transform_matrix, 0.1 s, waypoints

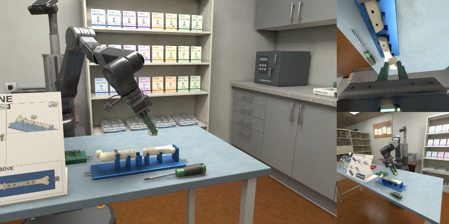R 688 315 977, 4 50 -86, -100 8 0, 23. Base. Camera 1522 51 1227, -91 35 -21, 36 93 1
matrix: -0.072 -0.997 0.038 0.688 -0.861 0.081 0.502 0.315 -0.503 0.003 -0.864 0.977; gripper: 0.023
base: 0.000 0.000 0.000

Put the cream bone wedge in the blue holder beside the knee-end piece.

matrix: -0.085 -0.995 0.045 0.703 -0.862 0.096 0.498 0.261 -0.500 0.004 -0.866 0.962; gripper: 0.019
base: 0.000 -0.001 0.000
